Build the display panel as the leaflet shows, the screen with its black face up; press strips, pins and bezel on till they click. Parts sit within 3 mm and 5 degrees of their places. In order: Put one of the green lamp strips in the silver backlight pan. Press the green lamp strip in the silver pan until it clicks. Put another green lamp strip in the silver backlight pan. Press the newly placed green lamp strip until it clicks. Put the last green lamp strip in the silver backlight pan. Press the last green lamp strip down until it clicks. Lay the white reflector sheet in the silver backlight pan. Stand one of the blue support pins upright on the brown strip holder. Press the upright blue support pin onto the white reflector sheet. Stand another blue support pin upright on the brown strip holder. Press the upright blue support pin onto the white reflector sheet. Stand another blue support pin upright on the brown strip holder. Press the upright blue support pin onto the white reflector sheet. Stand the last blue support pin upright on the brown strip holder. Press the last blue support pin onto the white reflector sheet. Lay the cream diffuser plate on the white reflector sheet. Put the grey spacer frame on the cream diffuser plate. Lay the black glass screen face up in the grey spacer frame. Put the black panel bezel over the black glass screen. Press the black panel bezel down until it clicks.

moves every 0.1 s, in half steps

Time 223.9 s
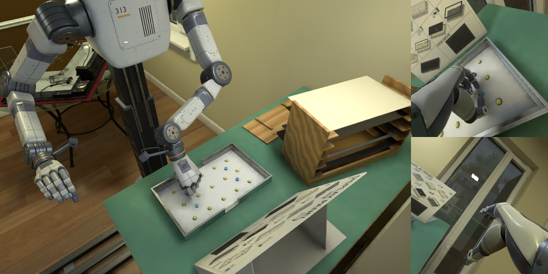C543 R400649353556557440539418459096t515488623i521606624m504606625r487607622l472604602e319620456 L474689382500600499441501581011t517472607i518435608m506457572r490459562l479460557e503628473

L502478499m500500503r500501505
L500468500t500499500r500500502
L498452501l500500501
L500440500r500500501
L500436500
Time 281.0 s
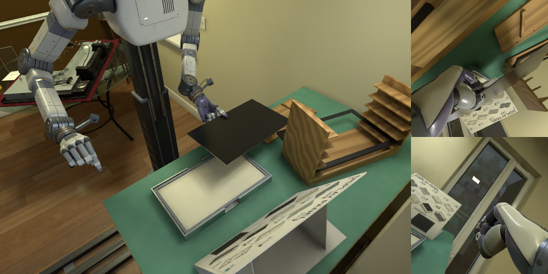C543 R418636367556557440539418459000t521544580i517548625m506543574r490540566l477539560e337606469 L509659449564477427485403518000t515458624i522447624m507447625r490457556l478458551e474629565

L430500428500494500500e524530414
L440502428503498503500e508522417
L448506429507502505500e496514421
L457508427508506507500e507512423
L462506428508508507500e526512420
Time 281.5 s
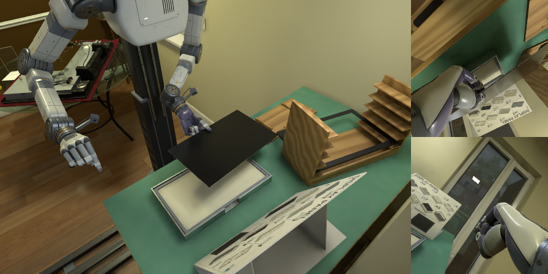C543 R418636367556557440539418459000t521544580i517548625m506543574r490540566l477539560e337606469 L494661430566482427488402513000t515458624i522447624m507447625r490457556l478458551e476634544

L468506428509508508500e536508417
L471508429509510508500e536502414
L471508429509510508500e535498413
L472506433509508508500e530494417
L476504448507506505500e526492430
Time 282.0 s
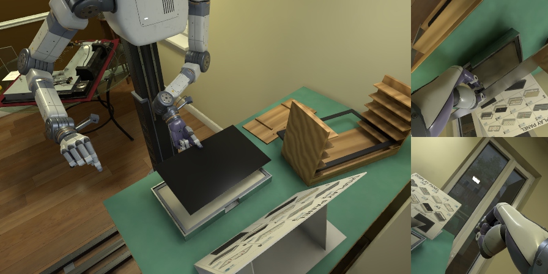C543 R418636367556557440539418459000t521544580i517548625m506543574r490540566l477539560e337606469 L485664412561494421497400505000t515458624i522447624m506447625r490457556l478458551e484635522

L485502466505506503500e521492452
L493502485501504502500e512496477
Le507498492
Lt505459475m498522486
hold
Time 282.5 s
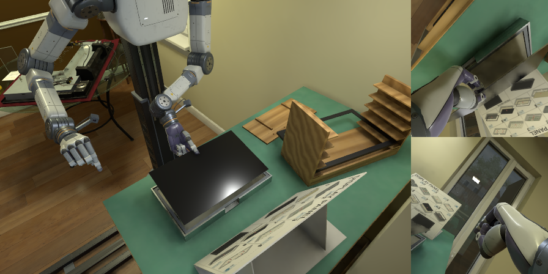C543 R418636367556557440539418459000t521544580i517548625m506543574r490540566l477539560e337605469 L483665407560498420499400502000t515458624i522447624m506447625r490457556l478458551e487634516

hold
L500502500500500497500
L500508500e511500491
L502516499501502494500e517498486
L503522500502504493500e519496485
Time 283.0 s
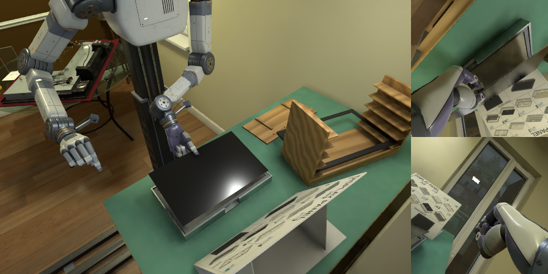C543 R418636367556557440539418459000t521544580i517548625m506543574r490540566l477539560e337606469 L483667407559498419497400501000t515458624i522447624m506447625r490457556l478458551e489634515

L503522500504504492500e516496485
L500518500502502493500e514496486
L500508500e510498490
L500502500
hold
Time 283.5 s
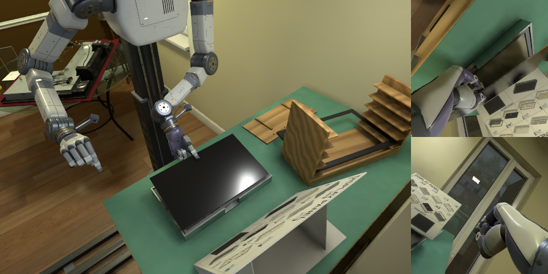C543 R418636367556557440539418459000t521544580i517548625m506543574r490540566l477539560e337606469 L483671407558498418494400498000t515458624i522447624m506447625r490457556l478458551e491633512

hold
hold
L500500500
L501504502e509498492
L501508502497498500500e513496487
L503510500e513496487
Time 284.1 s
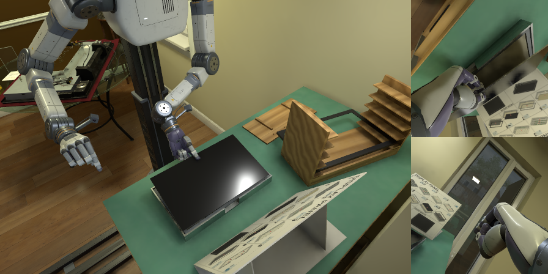C543 R418636367556557440539418459000t521544580i517548625m506543574r490540566l477539560e337606469 L484671407558498419494400499000t515458624i522447624m506447625r490457556l478458551e493632511

L503510497498498501500e510496487
L503508495501498502500e513494484
L503506495507500505500e518492481
L502502499513500510500t504459475i497519490m499521487e525490480
L501502502517500512500e528490477
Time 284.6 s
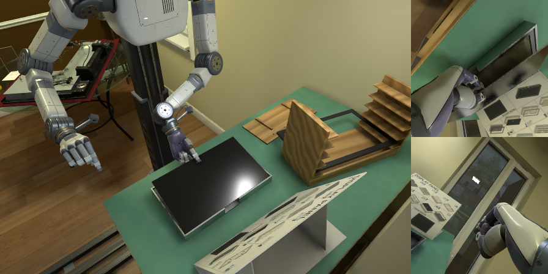C543 R418636367556557440539418459000t521544580i517548625m506543574r490540566l477539560e337605469 L484674406559504419499400493000t515458624i522447624m506447625r490457556l478458551e497631507

L500502500518500513500e528488475
L500504500518500513500e527486473
L500502500518500513500e526484474
L500502500514500512500e521486478
L500502500512500508500
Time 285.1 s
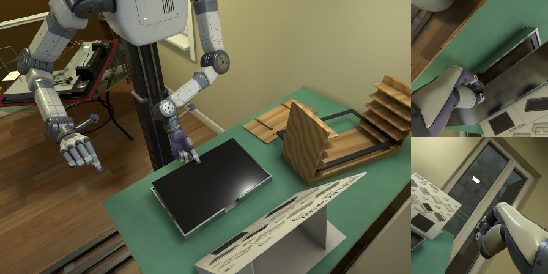C543 R418636367556557440539418459000t521544580i517548625m506543574r490540566l477539560e337606469 L484675406557523421510403478000t514458624i523446625m505447625r490457556l478458551e503627500

hold
hold
hold
L502498499505498506500t501478490i499510495m500511494e512494490
L500494497507498512500t500501500i500501500m500501500e517490483
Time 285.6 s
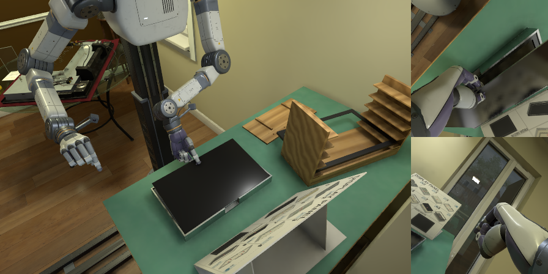C543 R418636367556557440539418459000t521544580i517548625m506543574r490540566l477539560e337606469 L484676406557528423513404475000t514458624i523446625m506447625r490457556l478458551e505626499

L499492496511498517500t500502500i500498500m499498500e522484480
L497494497516498520500t499504500i500497500m499497500e524480476
L496498501519498521500t500512500i500490500m499491499r500501502l500501501e524478473
L495502507521498517500t500514500i500486500m500487499r500503503l501502505e521480472
L493504511521498517500t501510500i500486499m501489498r500502506l500501503e520478474
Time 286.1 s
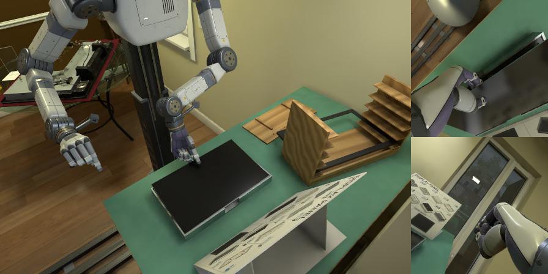C543 R418636367556557440539418459000t521544580i517548625m506543574r490540566l477539560e337606469 L483676407552547429528412462019t515469624i524434625m505435626r490459558l478459553e510622493

L492504509521500517500i499490499m501493498r500501504l501502504e520478474
L493506511521500517500l501502503e519476472
L495508509523500515500i500498500m501501499r500500502e516478475
L493510508518500513500i501499501m500503500r500500502l500500502e509482480
L493512508514500512500m500504500r500500502e506486485
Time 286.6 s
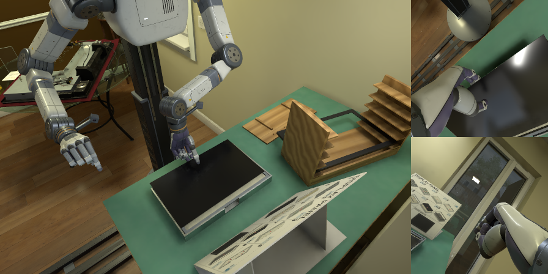C543 R418636367556557440539418459000t521544580i517548625m506543574r490540566l477539560e337606469 L481678409545565439539424447032t515473624i523424625m507428624r490460563l479462558e514616487

L490512510512500508500i500503500m500505500r500500502l500500501e505490491
L492510512507500505500i500504500m500505500r500500502l500500502e505494493
L490508516i500505500m500504500r500500502e506496498
L490504516501500502500i500506500e507496499
L490502513i500505500e504498499
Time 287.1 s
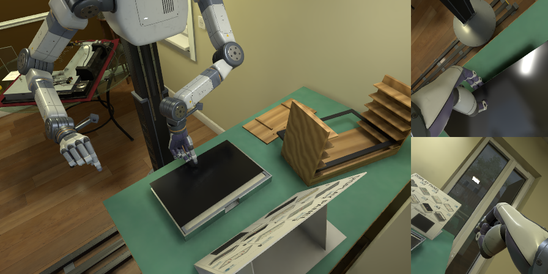C543 R418636367556557440539418459000t521544580i517548625m506543574r490540566l477539560e337606469 L479681413542570443542429443026t515473624i524431625m507434625r490460566l478461560e516615485

L495502509
L497500505
hold
hold
hold
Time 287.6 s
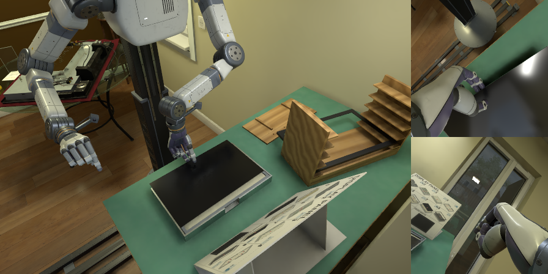C543 R418636367556557440539418459000t521544580i517548625m506543574r490540566l477539560e337606469 L478681414542571443542429443024t515473624i524434625m507434625r490460566l478461560e516615486

L498500504
L495500507
L495496509
L497490505
L502490499
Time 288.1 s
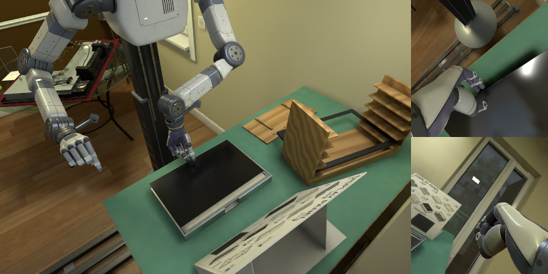C543 R418636367556557440539418459000t521544580i517548625m506543574r490540566l477539560e337606469 L477680416542571443542429443024t515473624i524434625m507434625r490460566l478461560e517615486

L507492489
L513496484
L513496482
L513498482m500500501
L513500482
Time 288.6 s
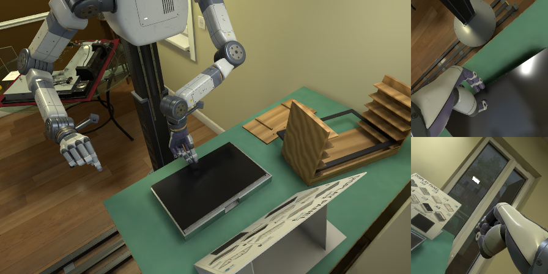C543 R418636367556557440539418459000t521544580i517548625m506543574r490540566l477539560e337606469 L480679412542571443542429443025t515473624i524433625m507433625r490460566l478461560e517613484

L513502484
L512500486
L507500489
L505500493m499501500
hold
L503500497
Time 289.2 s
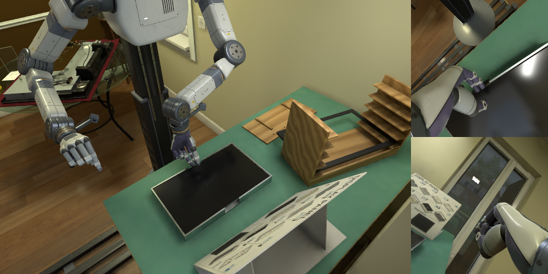C543 R418635367556557440539418459000t521544580i517548625m506543574r490540566l477539560e337606469 L482679409542571443542429443025t515473624i524433625m506433626r490460566l478461560e517612483

hold
Lm500502499
hold
L500498500499500498500t500503500i500497500m500499499
L495492507497500497500m500498499
L490480516490496498500
L487464526482492499500
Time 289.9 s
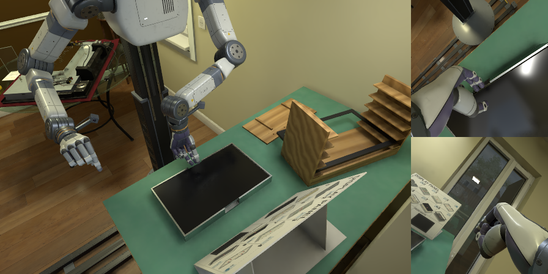C543 R418636367556557440539418459000t521544580i517548625m506543574r490540566l477539560e337606469 L481677410543569441542427445030t515475624i524431625m506431625r490460566l478461560e518613484

L498448527470484504500
L515436519459472510500
L527442511455464521500
L529456510458460531500
L529468510460458537500
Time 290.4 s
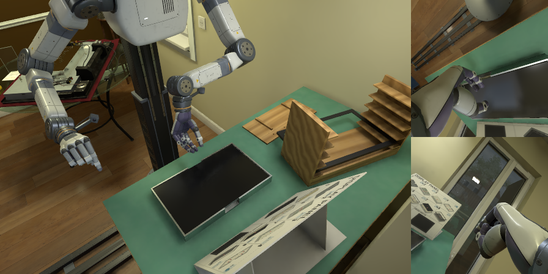C543 R418636367556557440539418459000t521544580i517548625m506543574r490540566l477539560e337606469 L485663415551554433561423483030t515476624i524430625m506431625r490460566l478461560e529617498

L526478510463458540500
L527482511464458542500
L526484513467458542500
L527486514467460542500
L528486513467458542500
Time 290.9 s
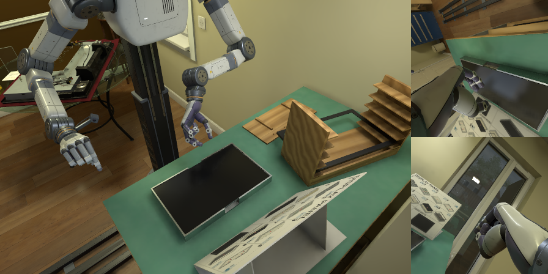C543 R418636367556557440539418459000t521544580i517548625m506543574r490540566l477539560e337606469 L492658418555555437582452530030t515476624i524430625m506431625r490460566l478461560e531624519

L533488515469458541500
L534488516471456541500
L538490521471456541500e449526587
L542490523471454541500
L546492525473452540500
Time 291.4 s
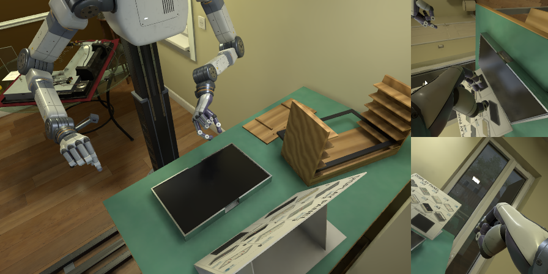C543 R418636367556557440539418459000t521544580i517548625m506543574r490540566l477539560e337606469 L501655423557561444573495568030t515476624i524430625m506431625r490460566l478461560e522630540

L550492524474452541500
L554494526477452542500
L558496528480452542500
L561498531481450541500
L563500531481450541500
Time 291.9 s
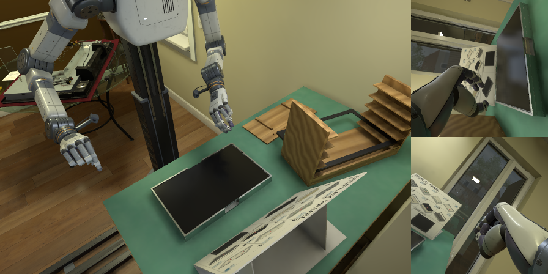C543 R418636367556557440539418459000t521544580i517548625m506543574r490540566l477539560e337606469 L515654430553572456533531589030t515476624i524430625m506431625r490460566l478461560e503633554

L568500533483450542500e430502518
L574498535483450542500e448500511
L584500538484454541500e460500504
L595504542486458540500e480500503
L601506542491468533500
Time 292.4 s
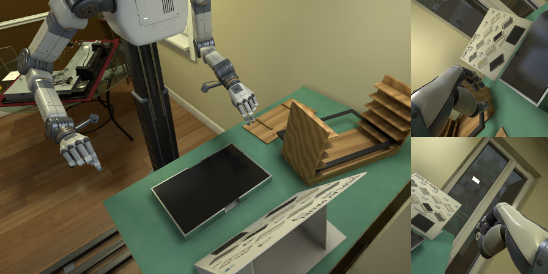C543 R418636367556557440539418459000t521544580i517548625m506543574r490540566l477539560e337606469 L535655440540584464481546586030t515476624i524430625m506431625r490460566l478461560e491633558

L604506540497480525500
L607508540499490518500
L608508539503496516500
L605508538503500513500
L607508537503500513500
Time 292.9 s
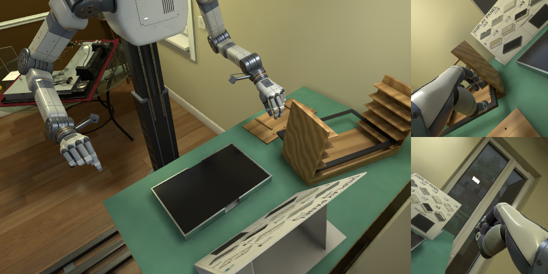C543 R418636367556557440539418459000t521544580i517548625m506543574r490540566l477539560e337606469 L561657450528590467465542584030t515476624i524430625m506431625r490460566l478461560e513628564

L604510537503500513500
L605510538503500513500
L603512535503500513500
L598516529503502513500
L592518521503504510500
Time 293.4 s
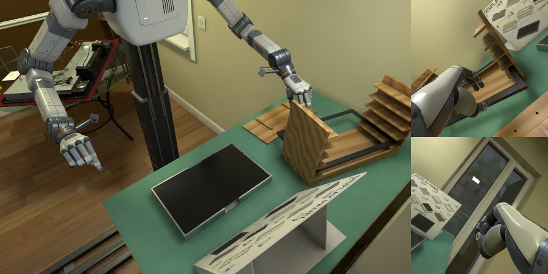C543 R418636367556557440539418459000t521544580i517548625m506543574r490540566l477539560e337606469 L587660458517594469461535585030t515476624i524430625m506431625r490460566l478461560e538613569

L581524514506506508500
L570528508507506505500
L565530501507508505500e554460462
L557526500505508503500e538476461
L543520499504506502500e522490467
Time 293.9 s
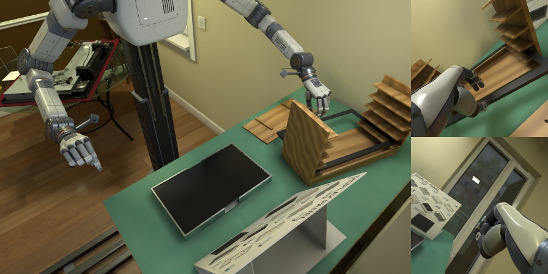C543 R418636367556557440539418459000t521544580i517548625m506543574r490540566l477539560e337606469 L605667460511596473464529589030t515476624i524430625m506431625r490460566l478461560e554600562

L526514500503504500500
hold
hold
hold
hold
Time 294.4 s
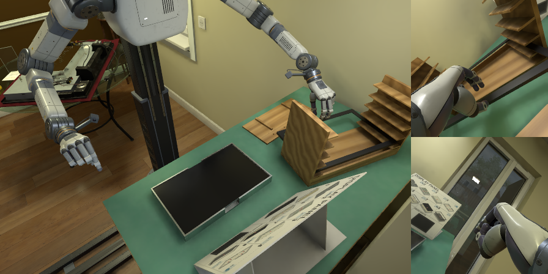C543 R418636367556557440539418459000t521544580i517548625m506543574r490540566l477539560e337606469 L608669460510596474466528590030t515476624i524430625m506431625r490460566l478461560e556600559

L500506500
L500512500
L500520500
L500522500500498500500
L500522500
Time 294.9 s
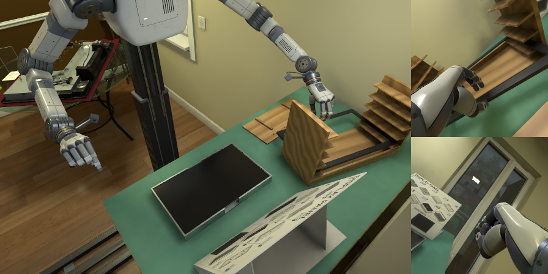C543 R418636367556557440539418459000t521544580i517548625m506543574r490540566l477539560e337606469 L608672460510596474465528590030t515476624i524430625m506431625r490460566l478461560e554602558

L500518500
L500516500
L500512500
L500510500
hold
